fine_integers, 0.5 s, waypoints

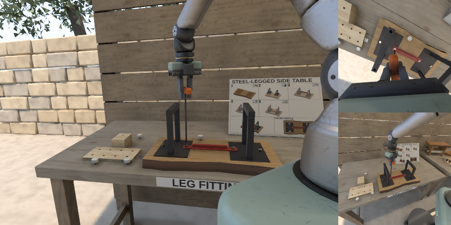R 572 -36 243, 1 0 -100, -17 -99 0, 19. Camera -85 379 355, 86 -45 -22, -47 -88 -4
57151,-3568,24291,-31283,2674,-93,1935

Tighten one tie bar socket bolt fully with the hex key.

57148,-3592,23937,-31219,2699,-84,0
